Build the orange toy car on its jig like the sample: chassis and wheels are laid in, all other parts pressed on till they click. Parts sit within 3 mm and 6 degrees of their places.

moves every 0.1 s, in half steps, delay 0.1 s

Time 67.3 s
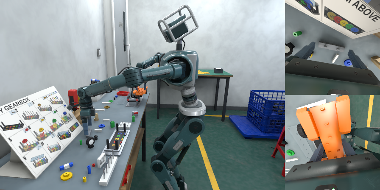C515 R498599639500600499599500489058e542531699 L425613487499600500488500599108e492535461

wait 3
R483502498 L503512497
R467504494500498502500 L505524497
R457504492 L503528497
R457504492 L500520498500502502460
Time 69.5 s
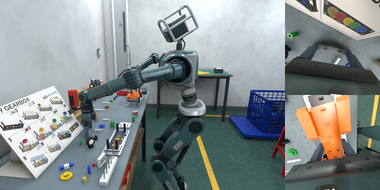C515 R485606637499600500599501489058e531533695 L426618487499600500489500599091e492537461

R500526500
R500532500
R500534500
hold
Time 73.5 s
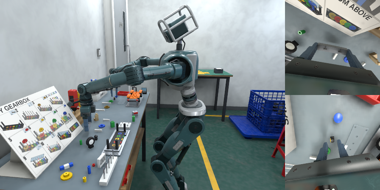C515 R437611649499600500594501533031e506538675 L426608487499600500489500599091e494532460

R498514500500520500500
R500522500500512500500
R500528500
R500526500
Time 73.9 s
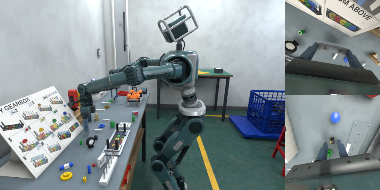C515 R437614649499600500598501522031e505540674 L426608487499600500489500599091e494532460

R500520500
hold
hold
hold
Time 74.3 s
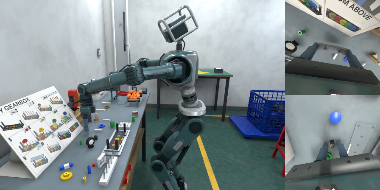C515 R437619649499600500598500522031e505542673 L426608487499600500489500599091e494532460

R500500500500502500469
hold
hold
hold
hold
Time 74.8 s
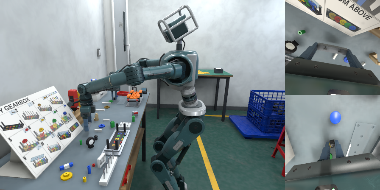C515 R437619649499600500598501521014e505542673 L426608487499600500489500599091e494532460

hold
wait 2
R503474497500502500500 L504474507500502500500
R509448496500508500500 L510452522500508500500
R528438487500528500500e521458526 L524452554500522500500
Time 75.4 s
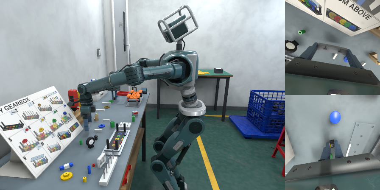C515 R438617649500600500598500521014e505541674 L426606487499600500489500599091e494532459

R548446477500548500500 L538468583500536498500
R560456470500560500500 L546480600500544498500
R564464469500564498500 L549486603500546500500
R566468467500566498500 L549488605500546500500
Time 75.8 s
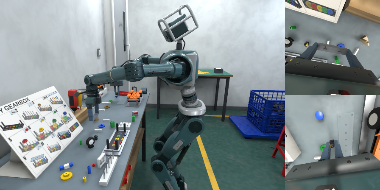C515 R446605644499600501600501491014e510533680 L433599502499600500512501599091e493527460

R564468467500566500500 L549490603502544500500e475488533
R564472467500566500500 L547490604501544498500e473484540
R562474470498564499500e523480517 L547488602502544500500
R564476469498566499500e523484517 L549488603500544500500
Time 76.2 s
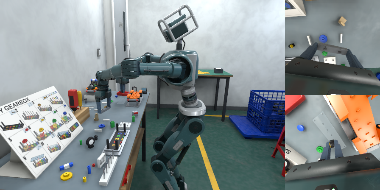C515 R460599638499600501585501447014e516530685 L443596524499600500543501590091e489525467

R564476469500566500500e520486513 L549486603500544500500
R564480469500564500500 L548488601500544498500
R564482467500566498500 L549488603501546498500
R562482468500566498500 L547488602502544500500
